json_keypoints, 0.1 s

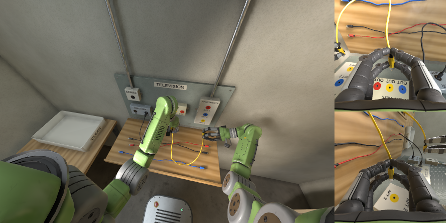R 519 -173 172, 4 88 -47, -4 47 88, 0, tips 18 -4 146, 18 5 147, -18 13 146, -18 -10 145. L 488 41 243, 19 -10 -98, 2 100 -10, 0, tips 19 6 146, 18 -7 148, -18 -8 145, -18 16 145. Base. Head 9 48. Camera 111 11 824, 66 11 -75, 16 -99 0
{"right": {"points": [514.0, -278.6, 228.5, 519.6, -177.6, 163.1, 518.9, -168.1, 180.7], "thumb": [18.2, -4.4, 146.1], "index": [18.4, 5.2, 146.5], "middle": [-18.4, 13.2, 145.5], "ring": [-18.4, -10.1, 145.0]}, "left": {"points": [465.6, 52.6, 360.6, 488.3, 50.7, 242.4, 488.0, 30.8, 244.3], "thumb": [18.6, 5.7, 146.4], "index": [18.4, -7.2, 147.6], "middle": [-18.4, -7.7, 145.5], "ring": [-18.4, 15.7, 144.9]}, "base": [0.0, 0.0, 0.000], "head": [0.159, 0.839]}

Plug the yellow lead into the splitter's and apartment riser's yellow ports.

{"right": {"points": [540.1, -284.6, 227.6, 544.3, -178.0, 171.8, 543.5, -170.2, 190.2], "thumb": [18.2, 30.3, 119.4], "index": [18.4, -41.2, 105.4], "middle": [-18.4, -32.7, 110.8], "ring": [-18.4, 34.0, 109.7]}, "left": {"points": [526.2, 55.0, 366.0, 537.1, 50.0, 246.2, 535.3, 30.2, 248.5], "thumb": [18.5, -29.7, 120.5], "index": [18.4, 41.5, 104.0], "middle": [-18.4, 36.9, 108.2], "ring": [-18.4, -30.0, 112.6]}, "base": [0.2, 0.0, 0.000], "head": [0.161, 0.837]}
